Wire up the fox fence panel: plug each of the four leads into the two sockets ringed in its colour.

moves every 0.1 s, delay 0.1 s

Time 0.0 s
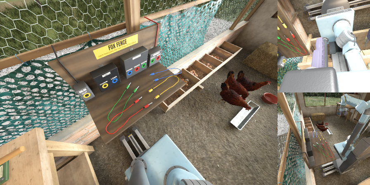C557 R589543276500600501560501420072e552514208

hold
R498502502500497500500
R496506504500493500496
R491511508501485499500
R486516513501477499496
R483521516501472499500
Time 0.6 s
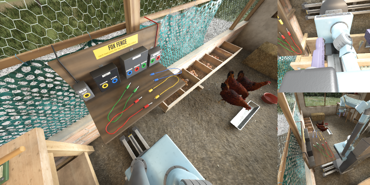C557 R586547280500600502576501435064e552514208

R482523518502470499497
R481523517503469499500
R480523518502469499496
R481523518502469499500
R480523518502469500497
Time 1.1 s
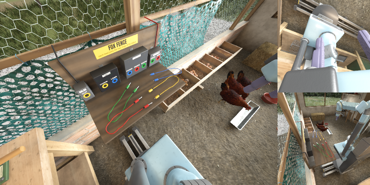C557 R575560289500600505599500488057e552514210

R481522517503470500500
R481523518503469500497
R481523517502469501500
R480523517502469501496
R481523517502469501500
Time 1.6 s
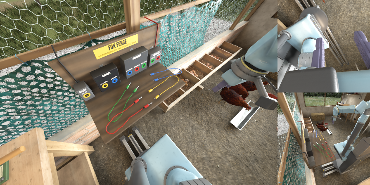C557 R566571298496600508592501539049e552514215

R481523517502469501497
R481523517502470502500
R480522517502469502496
R481523517502469502500
R481523516501469502497
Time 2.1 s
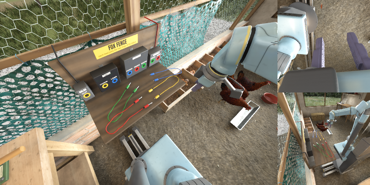C557 R555584308489599507554500584039e550515225

R481523516501469503500
R481523517501469503497e491506529
R481523516500469502500
R480523516500469502496
R481524516500469503500
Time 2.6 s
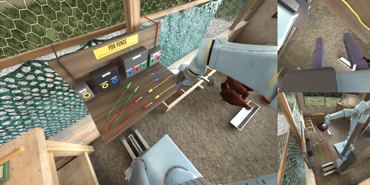C557 R544598317482598498492501600029e545519244

R482523516500470503497
R481523516500470503500
R483521515499471502500
R486517512499476502500e493511524
R490512508500484501500
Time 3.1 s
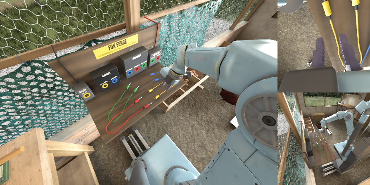C557 R534609325482597487442501582026e543525259

R495507504500491501500
hold
hold
hold
R499500499
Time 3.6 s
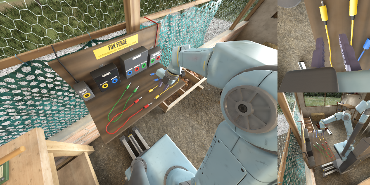C557 R533611327482597485436500577026e542526262

R497505497498500502500
R495512494496501505500
R492520490494501508500
R489523487493501509500
R490523489494501508500
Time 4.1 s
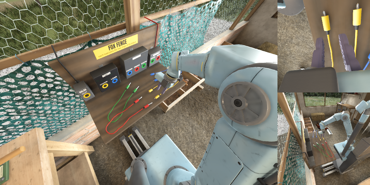C557 R529619323473594478437500577026e543528266

R493520491495501506500
R496514494
R498508498499500501474
R498503501
R498501502
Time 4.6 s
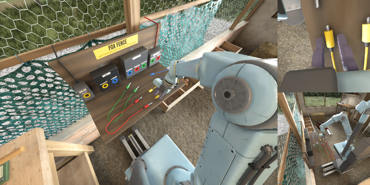C557 R527625320467591473437500578013e544531270

hold
hold
R500500501
hold
hold
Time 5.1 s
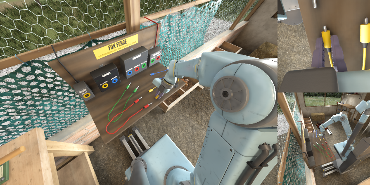C557 R527625321467591473437500578012e544531270

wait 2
Re507500499
Re513500500
Re516500500
Re516500501
Re515500501
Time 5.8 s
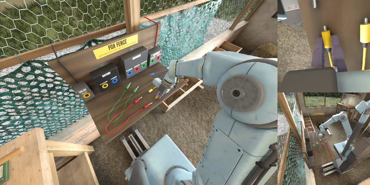C557 R527625321468591474437500578012e550531270

Re515501500
R500500500500500501500e515502500
Re516502501
Re516501501
R499496500
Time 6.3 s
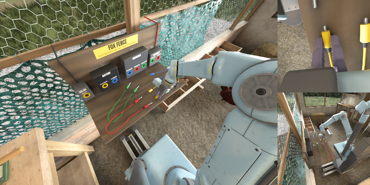C557 R527625321467591474437500578012e558532271

R497489499e504497494
R494478499500501500500
R491463499500502500500
R488453498500505500500
R485449498500509500500
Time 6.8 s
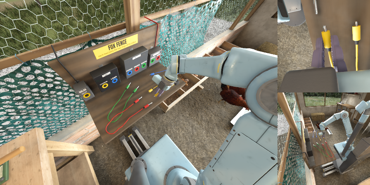C557 R523613320467591475439500579012e557527263

R483449498500513500500
R480450498500515500500
R475452497499516500500
R470455497499517500500
R466458496500517500500
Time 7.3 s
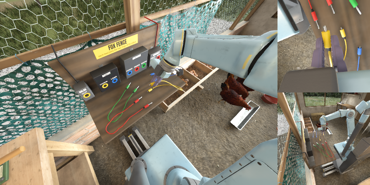C557 R514588319462591483459500591012e553522252

R463462495500517500500
R458467494500518501500
R454473494500518501500
R451479493500518500500
R448486492500519500500
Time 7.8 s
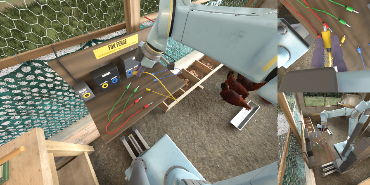C557 R490567315458591498494500600012e544519243

R448494492500519500500
R447502493500519500500
R448510492500518500500
R450516492500518500500
R453523493500519500500
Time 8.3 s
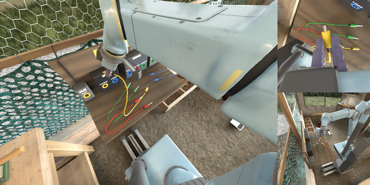C557 R462568311460591512528500596012e535520245

R456530494500519500500
R460536493500518500500
R465540494500518500500
R469544495500518500500
R474547496500518500500
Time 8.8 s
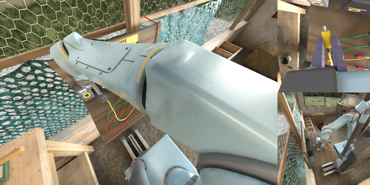C557 R440586308466591525559500581012e520525249

R479548497501517500500
R483547500501515500500
R486540502500512500500
R490528504500508500500
R495514503500504500500
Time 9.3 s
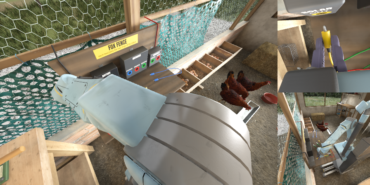C557 R430609308474591533578500563012e505532252

R498506501e498503505
hold
hold
hold
R499498502
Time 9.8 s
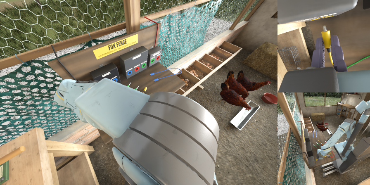C557 R429612308474591534579500561012e505533253

R497497503
R496499504
R495500505
R494500507
R494500509
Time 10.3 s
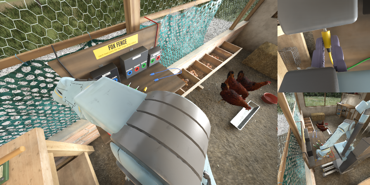C557 R427612311475591534579500561012e503535255

R493499510
R491500512
R492500511
R495500507
R498500503
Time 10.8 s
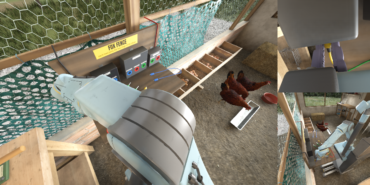C557 R425612313476591533580500560012e501537257

R502499499
R502499498
R502499498
hold
hold
R501499499500501500513
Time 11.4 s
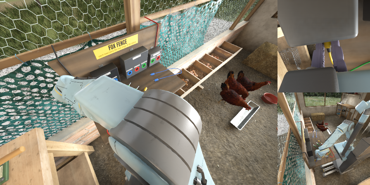C557 R426612312474591534579500561012e503535256

R500499499
R499498498
R499497498
R501492497
R506487497500501500500
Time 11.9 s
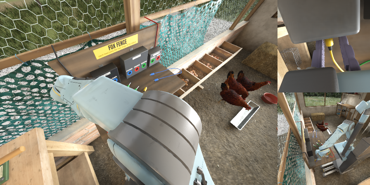C557 R426610311475591534580500560026e503535255

R516483499499505499500
R528482502498510499500
R539486507497515499500
R547492511497519498500
R551495513496521498500
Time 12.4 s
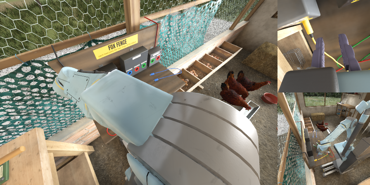C557 R439603313482592535589500545026e509530251

R551496513496521498500
R552498514496521498500
R551500513496521499500
R552501513496521500500
R551502513496521500500
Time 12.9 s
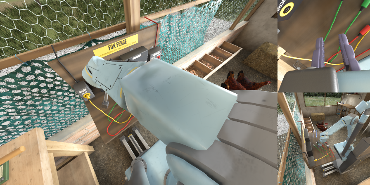C557 R470602321499595532600501503026e520524248

R551505513495521500500
R550508513495521500500
R548511512496520500500
R543512511497518500500
R532509508498513500500
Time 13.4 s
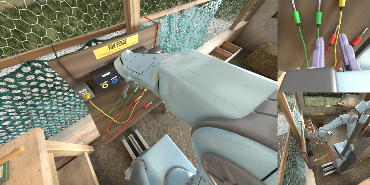C557 R496606327508597522594500465026e526524251

R520506505498508501500
R510503502499504501500
hold
hold
hold
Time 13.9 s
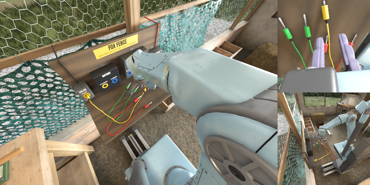C557 R502608329509598520591500458026e528524252

R501507504503501498500
R502515508506501497500
R504525511509501495500
R506530514511502494500
R505529513510502495500
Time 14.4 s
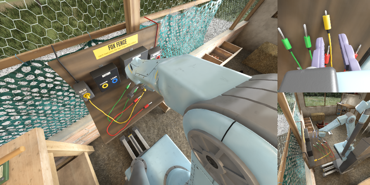C557 R503616333515594530590500457026e525526254

R505524510507501496500
R503515505504500498500
R501509502502500499475
R502504500
R503502500
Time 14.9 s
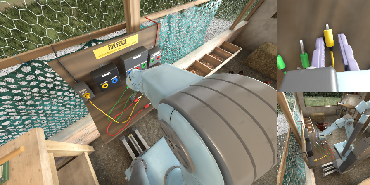C557 R505625336520590538589500455015e518529258

hold
hold
hold
R499493499
R496483499
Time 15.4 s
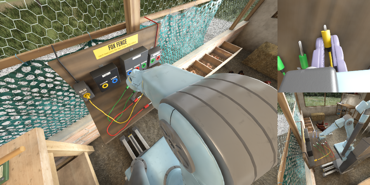C557 R506625336520590538589499455012e518529258

R492467499500499500500
R489456499500497500500
R487449498500493500500
R486448497500490500500
R484447497500487500500
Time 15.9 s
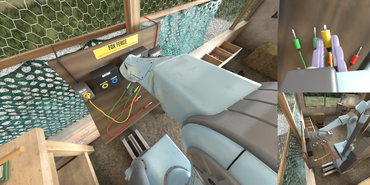C557 R500601335516590540593499464012e525523249

R480448496500484500500
R473453495499482500500
R467457493499481500500
R460468492500480501500
R455480490500478501500e492501498
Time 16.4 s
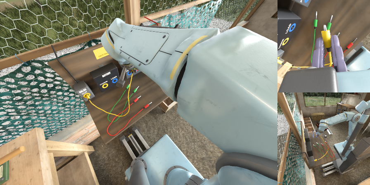C557 R484577331502591542600499497012e528521244

R452497489500477500500
R453513488500477500500
R458529489500478501500
R465539491500480501500
R472546493500482500500
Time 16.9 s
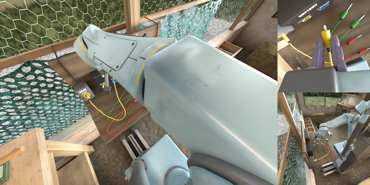C557 R461585326485591539593499538012e522524247

R478551494500484500500
R484550497500486500500
R488546500500488501500
R490535502500491500500
R493521503500495500500
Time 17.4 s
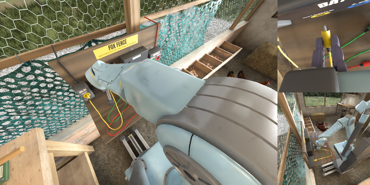C557 R451610324476591534580499559012e517529256

R497509502
hold
hold
R500500500
hold
R499499502
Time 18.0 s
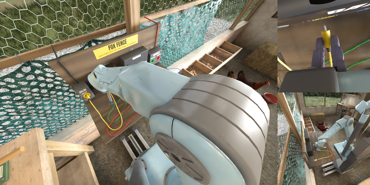C557 R451612325475591534579499561012e516530258

R498498503
R497499504
R497500505
R495501507
R494500509
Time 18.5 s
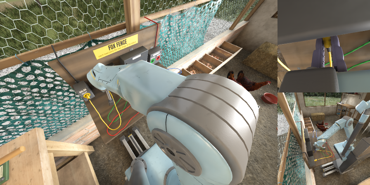C557 R449612328475591534579499561012e514532260

R493500510
R491500512
R492501511
R495500508
R498500503
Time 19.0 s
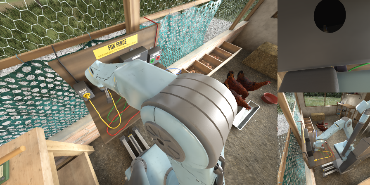C557 R447612329476591533580499560012e513534262

R501500499
R502500498
hold
hold
R500500499499500500512
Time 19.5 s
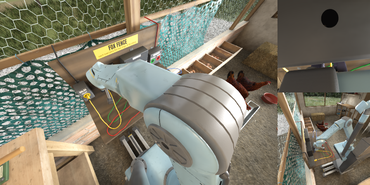C557 R448612329475590534579499561012e514532261

R499500500
R499499499
R499497498
R501492496500501500500
R504487495500502500500
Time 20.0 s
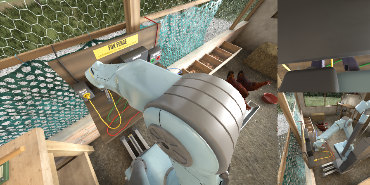C557 R448611328475591534579500561025e514532261

R512483491499507499500
R520481488498514499500
R527485486498521498500
R533491485497527498500
R535495484496530498500
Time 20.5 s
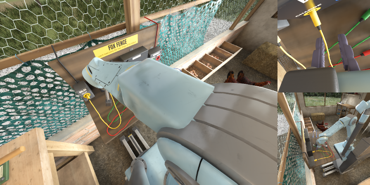C557 R460602321487592536594500534025e518526249

R535496485496530499500
R534498484496530499500
R534500484496530499500
R535501484495530500500
R535502483496530501500
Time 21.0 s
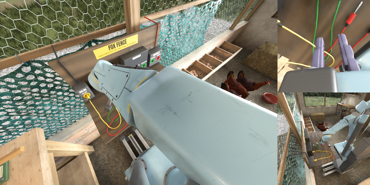C557 R478602313507595530598500478025e522521241

R534505483496530501500
R533508483496529501500
R533511484496529502500
R530511485497527502500
R522509489498520501500
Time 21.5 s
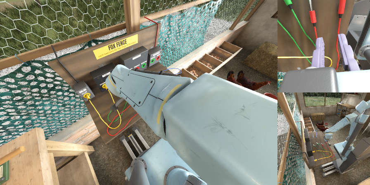C557 R495606305516597518575500434025e527519237

R514507492499512501500
R507504496499506501500
hold
hold
hold
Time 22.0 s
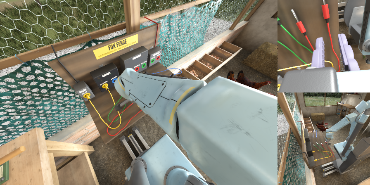C557 R500608302517598514564500423025e529519236

R503507503502500497500
R506515505504500494500
R509524508507500492500e482506506
R512529509508501491500
R510528508507501491500
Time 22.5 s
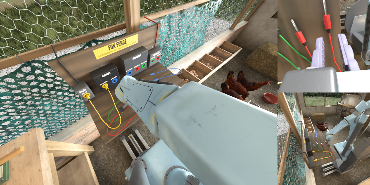C557 R503616305526594521563500422025e525520238

R509524507505500494500
R505516504503500497500
R503509502501500499475
R501504500
R502501498
